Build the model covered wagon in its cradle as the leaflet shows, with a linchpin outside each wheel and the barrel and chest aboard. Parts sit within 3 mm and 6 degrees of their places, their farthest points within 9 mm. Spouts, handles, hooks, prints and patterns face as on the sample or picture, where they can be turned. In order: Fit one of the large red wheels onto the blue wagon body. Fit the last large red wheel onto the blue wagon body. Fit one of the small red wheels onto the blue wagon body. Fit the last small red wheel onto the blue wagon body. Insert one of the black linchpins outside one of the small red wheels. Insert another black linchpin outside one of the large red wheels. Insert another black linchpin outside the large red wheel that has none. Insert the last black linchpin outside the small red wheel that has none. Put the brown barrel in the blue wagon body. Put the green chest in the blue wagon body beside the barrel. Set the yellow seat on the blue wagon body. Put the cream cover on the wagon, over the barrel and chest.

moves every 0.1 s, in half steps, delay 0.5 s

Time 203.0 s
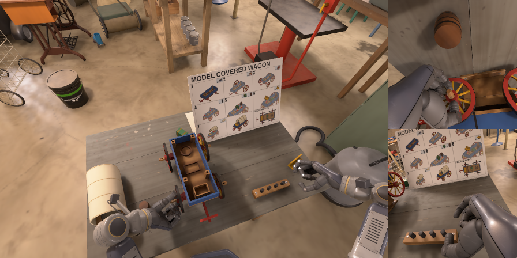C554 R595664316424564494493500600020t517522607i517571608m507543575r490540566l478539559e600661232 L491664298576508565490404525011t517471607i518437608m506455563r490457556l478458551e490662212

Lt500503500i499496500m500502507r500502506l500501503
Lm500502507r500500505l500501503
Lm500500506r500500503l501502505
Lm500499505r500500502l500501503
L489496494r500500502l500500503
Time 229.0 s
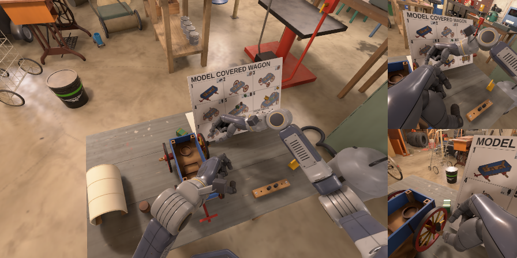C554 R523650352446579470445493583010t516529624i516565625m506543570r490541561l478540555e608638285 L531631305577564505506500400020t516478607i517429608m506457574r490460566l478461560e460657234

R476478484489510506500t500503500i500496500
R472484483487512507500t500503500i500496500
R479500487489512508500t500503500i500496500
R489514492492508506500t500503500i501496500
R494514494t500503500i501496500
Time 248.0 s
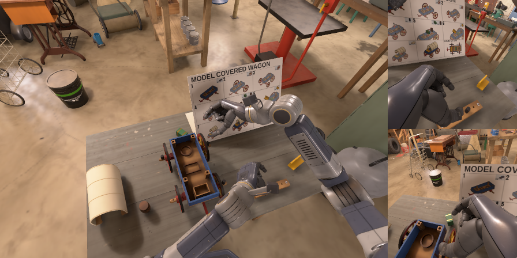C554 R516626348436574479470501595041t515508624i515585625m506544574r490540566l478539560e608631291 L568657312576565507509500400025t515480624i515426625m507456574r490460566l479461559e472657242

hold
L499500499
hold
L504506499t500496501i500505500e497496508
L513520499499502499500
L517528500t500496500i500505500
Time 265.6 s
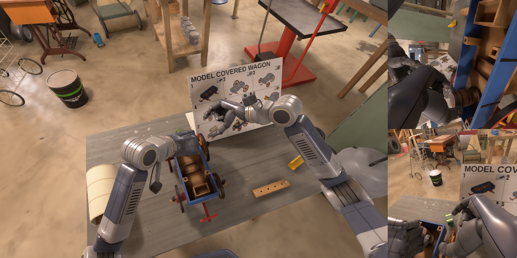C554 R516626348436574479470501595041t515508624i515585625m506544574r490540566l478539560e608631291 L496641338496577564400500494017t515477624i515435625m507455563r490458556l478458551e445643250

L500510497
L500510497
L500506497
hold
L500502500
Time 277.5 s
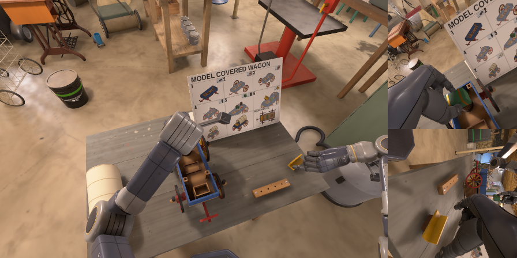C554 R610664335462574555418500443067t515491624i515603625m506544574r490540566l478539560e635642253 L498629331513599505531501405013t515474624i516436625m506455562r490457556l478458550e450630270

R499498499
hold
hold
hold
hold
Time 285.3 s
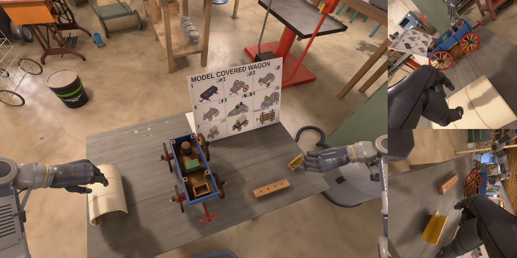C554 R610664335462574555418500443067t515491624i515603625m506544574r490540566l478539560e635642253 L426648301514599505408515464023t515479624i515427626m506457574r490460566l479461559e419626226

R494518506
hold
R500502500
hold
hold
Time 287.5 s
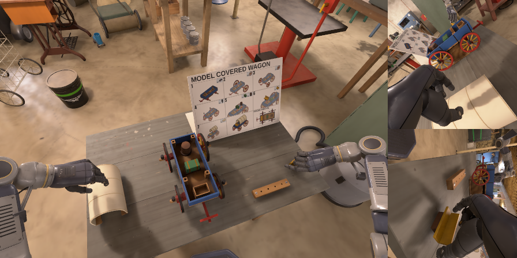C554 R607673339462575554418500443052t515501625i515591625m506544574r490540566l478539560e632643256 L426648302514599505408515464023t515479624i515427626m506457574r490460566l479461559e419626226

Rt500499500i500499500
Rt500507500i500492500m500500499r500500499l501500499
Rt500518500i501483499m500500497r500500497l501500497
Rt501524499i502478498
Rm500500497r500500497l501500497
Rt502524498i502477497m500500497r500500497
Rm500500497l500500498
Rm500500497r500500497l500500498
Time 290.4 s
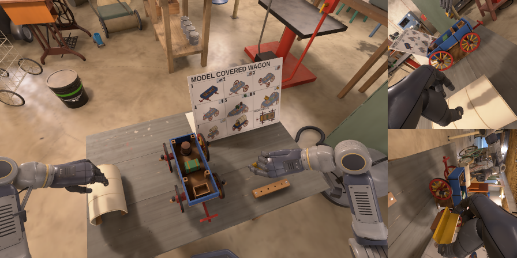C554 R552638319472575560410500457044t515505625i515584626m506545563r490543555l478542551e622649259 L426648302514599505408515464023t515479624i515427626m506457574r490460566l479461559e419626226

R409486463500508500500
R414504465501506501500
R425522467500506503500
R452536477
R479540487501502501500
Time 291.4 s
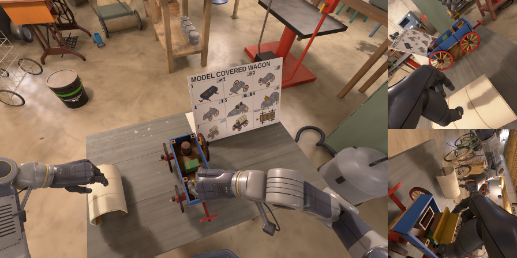C554 R507634302479575563405500468044t515505625i515584626m506545563r490543555l478542551e602643282 L425648302514599505408515464023t515479624i515427626m506457574r490460566l479461559e419626226

hold
R504500499
R506500500
hold
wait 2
R501502496499500499500
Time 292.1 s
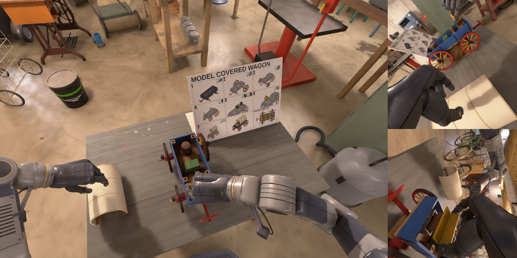C554 R507636302478574563405500468044t515505625i515584626m506545563r490543555l478542551e602644280 L426648302514599505408515464023t515479624i515427626m506457574r490460566l479461559e419626226

R500504494
hold
hold
hold
R503500500
R503502500501500501500
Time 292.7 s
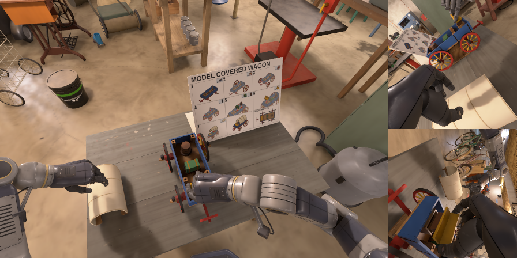C554 R507637302479575563405500468044t515505625i515584626m506545563r490543555l478542551e602644280 L426648302514599505408515464023t515479624i515427626m506457574r490460566l479461559e419626226

R503506500
R501508499
R501510499
R504510499
R504510499e508504492
R501510499e507502493
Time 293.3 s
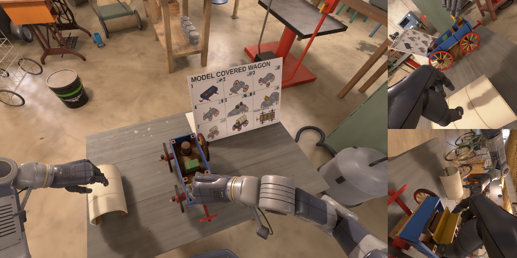C554 R507638302479575563405500468044t515505625i515584626m506545563r490543555l478542551e602645279 L426648302514599505408515464023t515479624i515427626m506457574r490460566l479461559e419626226

R501510499e506504492
R503510497e504506490
Re503506494
hold
R501502499
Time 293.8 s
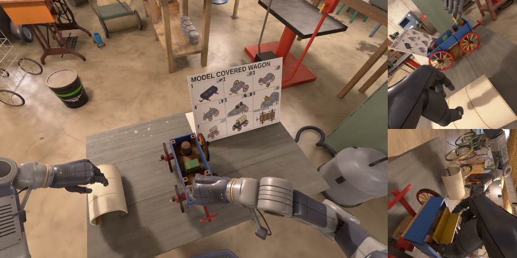C554 R507641302478575563405500468044t515505625i515584626m506545563r490543555l478542551e604647277 L426648302514599505408515464023t515479624i515427626m506457574r490460566l479461559e419625226

hold
Rt502519499i501481498
Rt501507500i501493500
Rt500499500i500501500
Rt500498500i500502500
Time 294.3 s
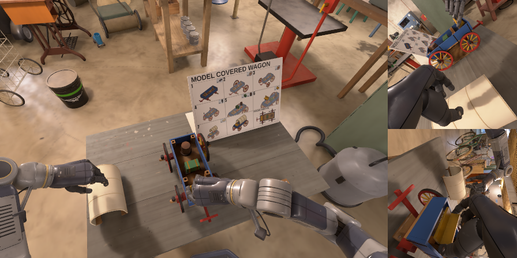C554 R507642302478574563405500468044t514505625i515584626m506545563r490543555l478542551e604647275 L426648302514599505408515464023t515479624i515427626m506457574r490460566l479461559e419626226

Rt500497500i500503500
Rt500497500i500504500
Rt501496500i501507500m500499505r500499502l500499501
Rt501499500m500499506r500498506l501498505
R503496497i500503500m500500506r500498504l500499504
R501480499m500500506r500498506l501499506
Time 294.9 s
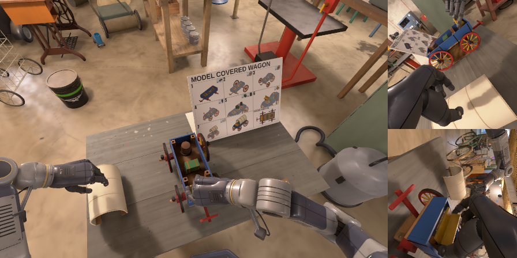C554 R507643302479575563405500468049t514502624i514587625m506545563r490543555l478542551e604647275 L426648302514599505408515464023t515479624i515427626m506457574r490460566l479461559e419626226

R500462500m500500505r500499505
R500452500t500499500m500500504r500499505l501499504
R501452499r500500502
R501468499r500500501l500500501
R503486497
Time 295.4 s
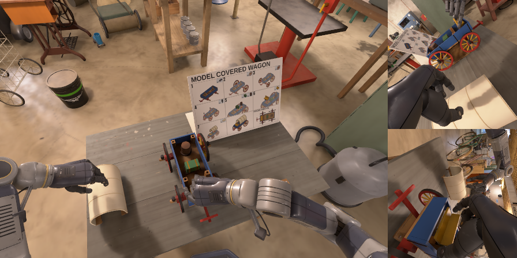C554 R507641302479575563405500468054t515500625i515594625m506544570r490541561l478540556e603646277 L426648302514599505408515464023t515479624i515427626m506457574r490460566l479461559e419625226

hold
hold
hold
Lt499505501i500492500m500499504r500500501
Lt499523501i501477498m499490522r499500512l501501504
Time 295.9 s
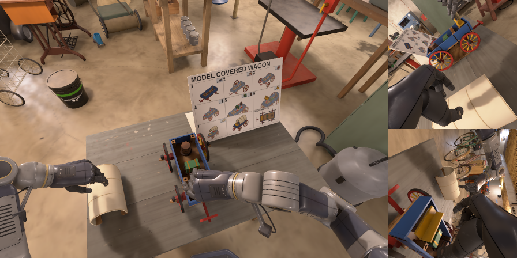C554 R507632302479575563405500468055t515499625i515594625m506544574r490540566l479539560e600641285 L426648302514599505408515464023t515479624i515427626m506457574r490460566l479461559e419626226

R501500499 Lt498540494i502459490m497458539r497480539l500496526
Lt500545484i502458484m498427530r496439546l495465544
Lt500534482i503473487m499430510r498419525l489425526
Lt500517488i504484490r500437501l490425500
Lt501506495m500481493r501467489l497452479
Lt501502497r501486492l501483485
R504496499i500501500 L501496499t501497502i501502502m500501502r500501502l504501501
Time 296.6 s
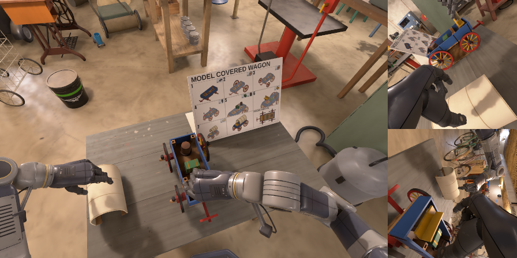C554 R507632302479575563405500468055t515499625i515594625m506544574r490540566l479539560e600641285 L426648302514599505408515464083t514510623i517394620m505431609r488451596l480460578e419626226

R510480499 L503482497t500496504i500504504m500504504r500504504
R518460499 L504470499t500496504m500504504r500505504l501503503e489482500
R525442500 L504490499503502500500t500495504i500504504m500504504r500503503e487482493
R531428503 L503518497i500505504m500504504e497496492
R534422503 L503520497t500497502r500502501
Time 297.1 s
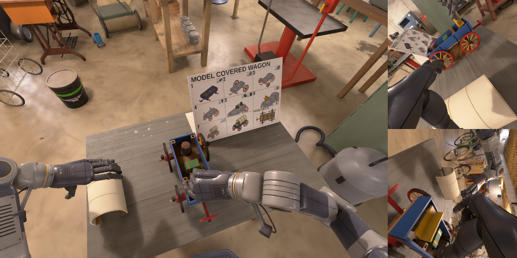C554 R507632302479575563405500468055t515499625i515594625m506544574r490540566l479539560e600641285 L426648302514599505408515464096t515536607i521371607m504370608r487371606l470378588e419625226

R537420503 Lt500499500m500501500
R540426506 Lm500501500
R540434506 Lt500499501i500502501m500502501
R538450504 Lt500494503i500504502m500503501
R534468503 Lt500490505i500507503m500504501
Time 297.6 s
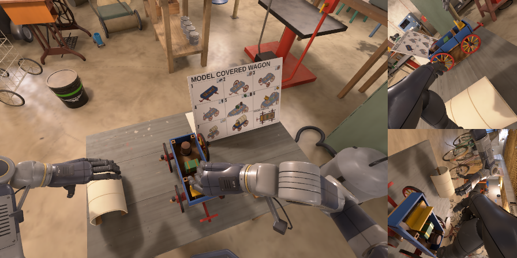C554 R513617303478575563405500468055t515499625i515595625m506544574r490540566l479539560e600630294 L426647301515599506408516465096t515529613i521378614m504378615r487377612l472383593e418623225

R521484501500502500500 L501498499t500502499i500498499m500498499
Lm500497499
R503500500
Lt500502499
hold
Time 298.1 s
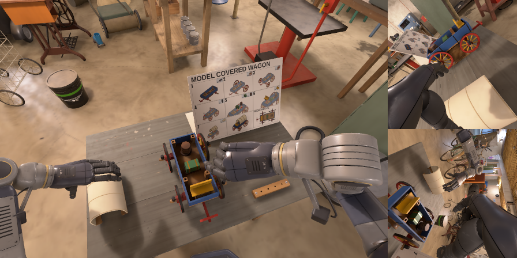C554 R523600304478575563405500468055t515499625i515595625m506544574r490540566l479539560e603619300 L426648301515599506408516465096t515524616i521382616m504381616r487378612l472383593e418624225

hold
hold
L504498499
hold
hold
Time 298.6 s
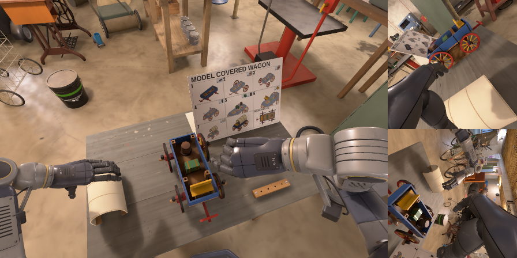C554 R524599305479575563405500469055t515499625i515595625m506544574r490540566l479539560e603618300 L426648301515599506408516465096t515527614i521379615m504379616r487378612l472383593e418624225

hold
L501512499
L501526499
L501532499
L501534499499498501500
L501544499
L501550499
L501544499e507510499
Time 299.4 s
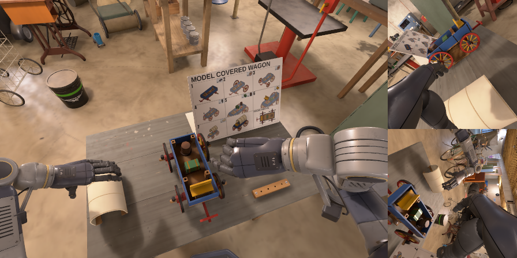C554 R524599305479575563405500468055t515499625i515595625m506544574r490540566l479539560e603618300 L426650302515599506408516465096t515527614i521379615m504379616r487378612l472383593e419625225

L501532499
L503516497
L503504497
L501498499
hold
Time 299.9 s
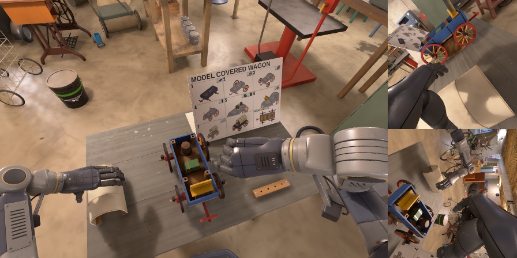C554 R524599305479575563405500468055t515499625i515595625m506544574r490540566l479539560e603618300 L426662302514599506408515464096t515527614i521379615m504379616r487378612l472383593e421629224

Lt502501501i501503503m500503503r499503503l494498499
Lt503494505i501505503m500506503r499508504
Lt504488507i502508504m500508503r498508504l495499499
Lt499489505i503508503m499507502r497509503l498500500
Lt494482506i504509504m498509502r496509503
Lt491481505i504509503m499509502r496509503
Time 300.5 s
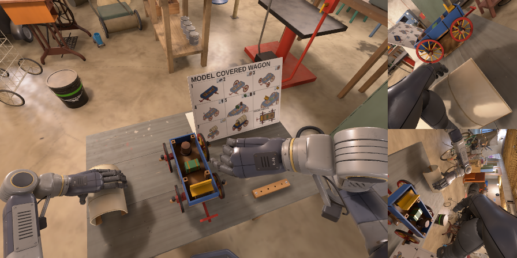C554 R524599305479575563405500468055t515499625i515595625m506544574r490540566l479539560e603618300 L426665302514599506408515464096t515527614i521379615m504379616r487378612l472383592e422630224

Lt492480504i502509502m500509501r498509502
Lt491478503i501509502m500509501r498509502
Lt489478502i502509502r497509502
Lt489478502i502509502r497509502
Li502509502
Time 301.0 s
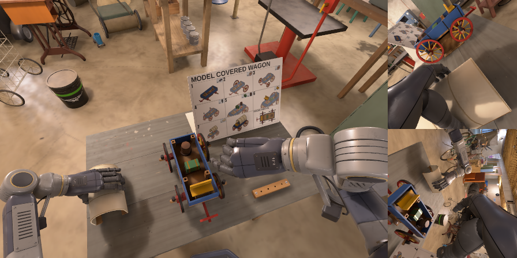C554 R524599305479575563405500468055t515499625i515595625m506544574r490540566l479539560e603618300 L426665302514599506408515464096t514511623i525391621m502391620r483392618l465382592e422630224

Lt498478504
Lt505479505i500508502m501507501
hold
L501496499
L501494499
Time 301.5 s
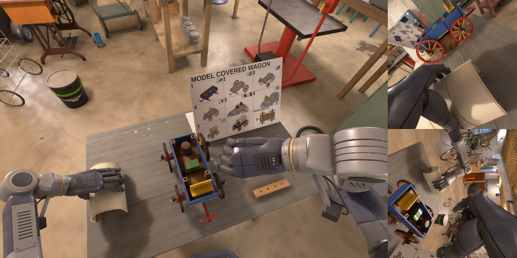C554 R524599305479575563405500468055t515499625i515595625m506544574r490540566l479539560e603618300 L426665302514599506408515464096t503510622i528394621m501393620r479393618l465382592e422630224

L501488499
L504480499
L516464501
L528448506
L549438513
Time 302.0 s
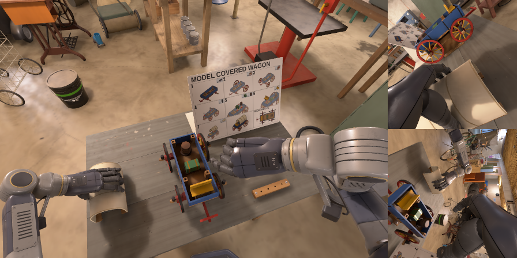C554 R524599305479575563405500468055t515499625i515595625m506544574r490540566l479539560e603618300 L426665302514599506408515464096t507511622i528395621m502394621r479394619l465382592e422630224

L569432521500502500500e493486518
L581430524e492484525
L583434524e496486530
L586436524e497484537
L588438525e500482542
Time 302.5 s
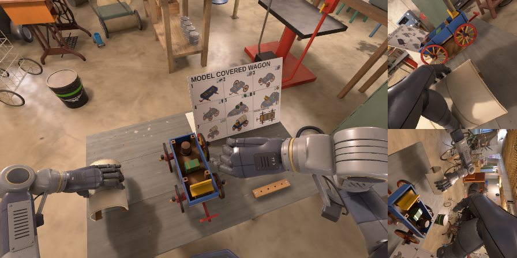C554 R524599305479575563405500468055t515499625i515595625m506544574r490540566l479539560e603618300 L430656303514599506408515464096t507511622i528394621m502394621r478394619l465382592e421628225

L589442527e501478547
L591444525501500499500e503476551
L593448525e506474557
L595452527e510472561
L596458528e517472562
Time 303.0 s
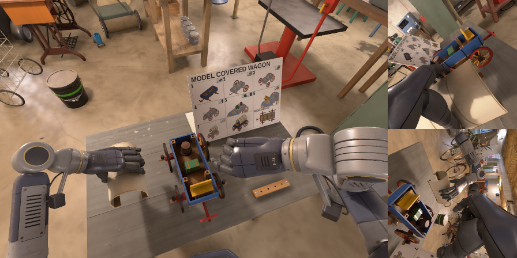C554 R524599305479575563405500469055t515499625i515595625m506544574r490540566l479539560e603618300 L452638310514599505408515465096t507511623i529394621m502394621r478394619l465382592e419623234

L596468528e524474564
L593492528e528486557
L586516524501502499500e531502545
L557534514e523516523
L525542506
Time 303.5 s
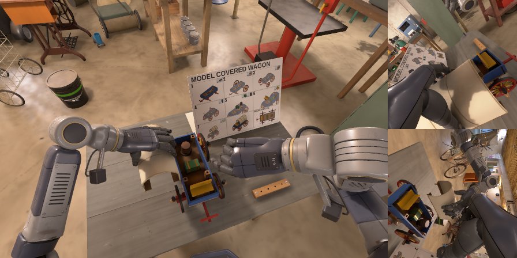C554 R525599305479575563405500469055t515499625i515595625m506544574r490540566l479539560e603618300 L478624318514599505408515465096t507511623i529394621m502394621r478394619l465382592e422615250

L508530500
R499498496
hold
hold
hold
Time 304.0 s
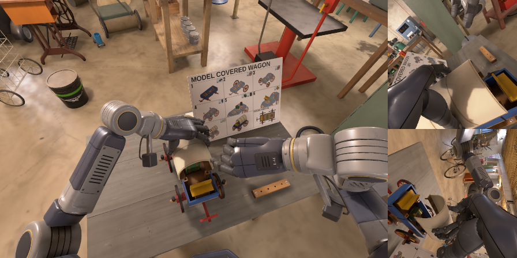C554 R525599305479575563405500469055t515499625i515595625m506544574r490540566l479539560e603618300 L499626324514599505407515465096t507511623i529394621m502394621r478394619l465382592e428616259

hold
L499498499
hold
L499498499
hold
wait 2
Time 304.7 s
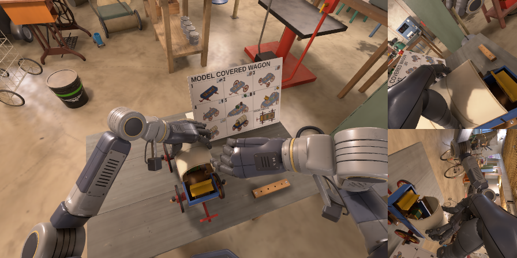C554 R525599304479575563405500468055t515499625i515595625m506544574r490540566l479539560e603618300 L499629325515599506407516466096t507511623i529394621m502394621r478394619l465382592e428617259

L500502500501500501500
L500504503504500501500
L501502501
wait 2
L501498499
L501500499
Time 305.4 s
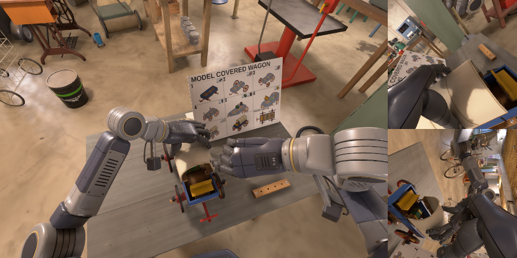C554 R525599304479575563405500468055t515499625i515595625m506544574r490540566l479539560e603618300 L499629325514599506407516466096t507511623i529394621m502394621r478394619l465382592e428618259

L501504499
L501508499
L501508499
L501508499499500499500
L500510497
L501512499
L501512499
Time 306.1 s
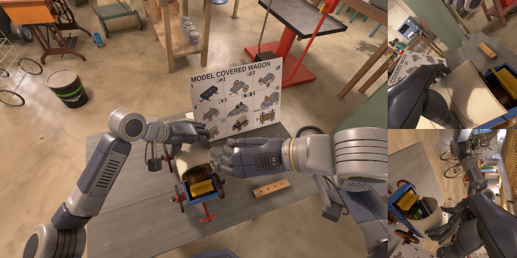C554 R525599304479575563405500468055t515499625i515595625m506544574r490540566l479539560e603618300 L499631326514599507407516466096t507511623i529394621m502394621r478394619l465382592e428618258

L501510499
L501510499
L501510499
L500510497
L501514499
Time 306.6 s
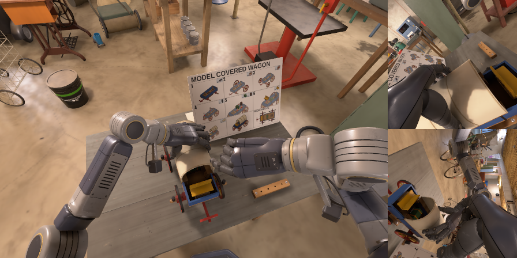C554 R525599304479575563405500468055t515499625i515595625m506544574r490540566l479539560e603618300 L499634326515599507407516466096t507511623i528394621m502394621r478394619l465382592e429620258

L501516499
hold
hold
Lt501487503i500505501m500504500r500505501
Lt500498501i500501500m500501500r500501500
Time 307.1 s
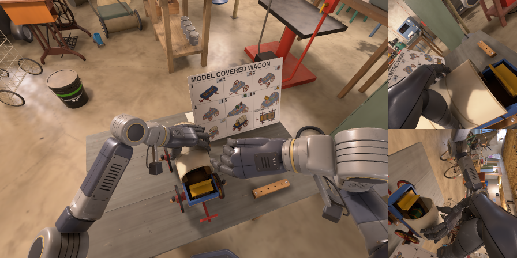C554 R525599304479575563405500468055t515499625i515595625m506544574r490540566l479539560e603618300 L499635326515599507408516466096t507511622i528394621m502394621r478394619l465382592e429621257

Lt500501499i500499499m500499499r500499500l500499499
Lt500502499i500498499m500498499r500498500l499498497
Lt500503498i500497498m500497498r500498500l499497497
Lt501506497i499492496m500493497r501494500l500495495
Lt503510495i496489495m501491497r504490496l503498498
Lt504508496i495492497m502493499r507490494l505501501
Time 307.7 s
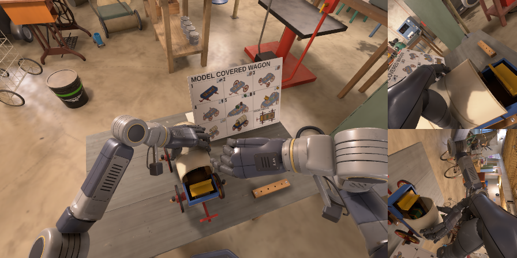C554 R525599304479575563405500469055t515499625i515595625m506544574r490540566l479539560e603618300 L499636326515599507407516466096t507514621i529393620m502392620r478392618l465382591e429622257

Lt504505498i495497500m502497501r506494496l505503503
Lt505502499i497501501m501499501r504498499l504503503
Lt509502499i498501501r502500500l502503503
Lt502501499r502501500l501501501
L501490496t500500499
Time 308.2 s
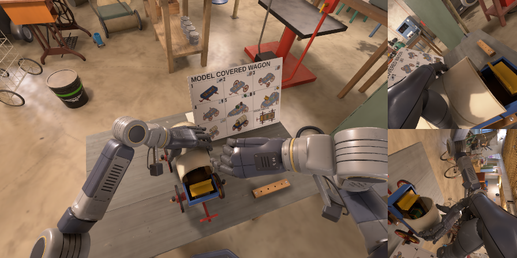C554 R525599304479575563405500468055t515499625i515595625m506544574r490540566l479539560e603618300 L499637326515599507407516466096t509523617i525381615m503382616r482382615l467379589e429622257

L501466496m500499500e494478511
L503444497e493464518
L503434497e496462521
L503434497e496460521
L503438497
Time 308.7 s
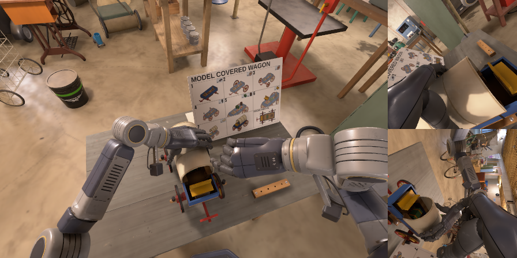C554 R525599304479575563405500468055t515499625i515595625m506544574r490540566l479539560e603618300 L499637325515599507407516466096t516525616i522381616m504381617r487380613l471384593e429622257

L500452497
L500474497
hold
L501500499
hold
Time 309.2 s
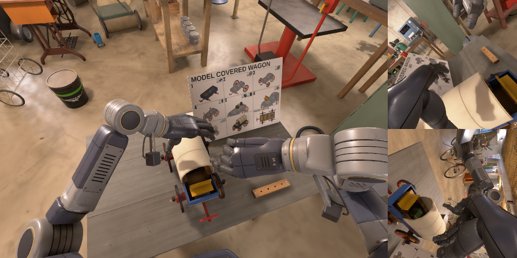C554 R525599304479575563405500468055t515499625i515595625m506544574r490540566l479539560e603618300 L499620325515599507407516466096t515525615i522382616m504380617r488380613l471384593e428612262

hold
L487486484497494497500
L473470467494486492500
L462458453490478487500
L453456445486474483500
L451458442486474483500e467504442
